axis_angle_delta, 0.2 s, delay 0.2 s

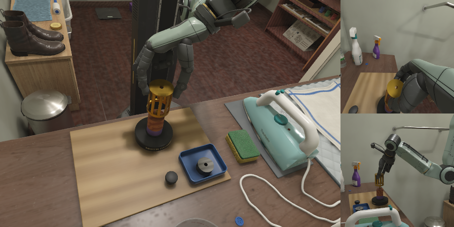R 425 -322 196, 30 -22 -93, -59 -81 0, 50, tips 19 21 149, 31 90 150, 8 90 150, -13 51 67. Camera 727 -541 532, -50 44 -74, 51 85 15

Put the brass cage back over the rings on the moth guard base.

position: -0.2 0.0 -2.0; rotation: 0.50 0.87 -0.03 0.5; gripper: 3.5; thumb: 0.1 1.2 -0.2; index: 0.0 -0.6 -0.1; middle: 0.0 -0.6 -0.2; ring: 0.0 0.0 0.0
